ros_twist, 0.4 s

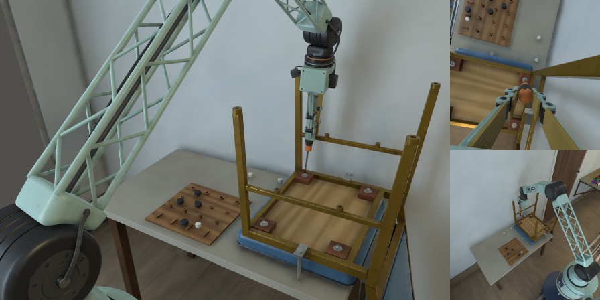R 606 -737 290, 11 -1 -99, 74 -67 9, 32. Base. Camera -447 -189 803, 87 -20 -44, -25 -97 -6

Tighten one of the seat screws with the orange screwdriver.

twist: {linear: {x: 0.007, y: -0.002, z: -0.001}, angular: {x: -0.20, y: -0.03, z: 1.51}}
gripper: {position: 0.000}
cmd_vel: {linear: {x: 0.000, y: 0.000}, angular: {z: 0.000}}
